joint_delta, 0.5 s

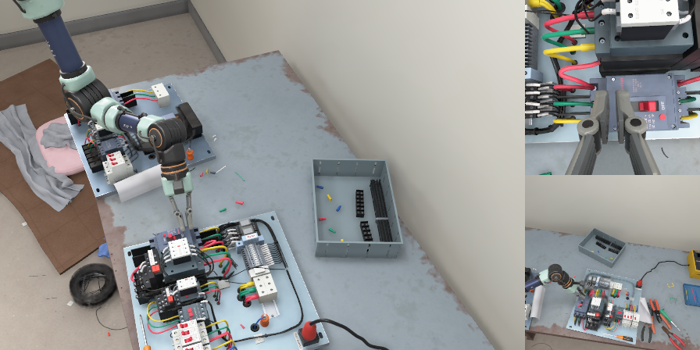R joints -36 8 98 -20 -77 -145, 446 229 877, 58 0 -82, 1 -100 0, 6. Torso joints 325. Base. Camera 1247 177 1943, -63 20 -75, 29 96 1

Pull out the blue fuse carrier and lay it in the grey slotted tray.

R378642322432494629554 B500500500
